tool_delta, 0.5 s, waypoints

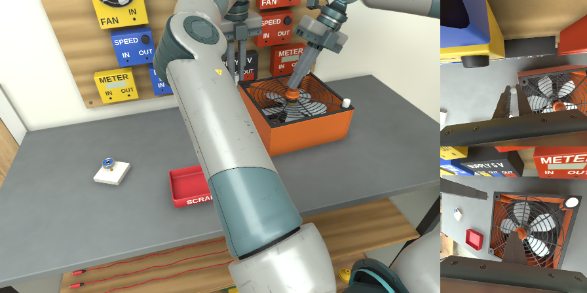R 184 405 719, -44 89 -14, 85 46 26, 0. L 28 401 773, -1 100 0, 96 1 29, 16. Base. Camera 546, -3 66 75, 100 5 0

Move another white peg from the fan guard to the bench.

R549532454474504499535 L488463588499500500484 B500500500
